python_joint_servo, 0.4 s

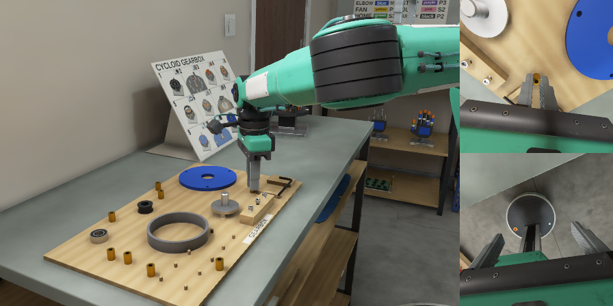R joints 142 42 -100 125 -44 89 -100, 347 -137 377, 0 1 -100, 0 -100 -1, 110. L joints 102 79 -117 117 -95 75 -91, 461 435 32, -1 0 -100, 78 -63 -1, 12. Torso joints 619. Base. Camera -23 1126 403, 59 -74 -33, -78 -62 0
right.servo_j([2.482, 0.731, -1.744, 2.183, -0.767, 1.560, -1.750])
right.gripper.move(0.110)
left.servo_j([1.773, 1.371, -2.041, 2.035, -1.656, 1.315, -1.590])
left.gripper.move(0.012)
torso.move(0.619)
base.move(0.000, 0.000, 0.000)

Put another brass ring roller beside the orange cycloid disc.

left.servo_j([1.793, 1.379, -2.020, 2.041, -1.636, 1.351, -1.595])
left.gripper.move(0.000)
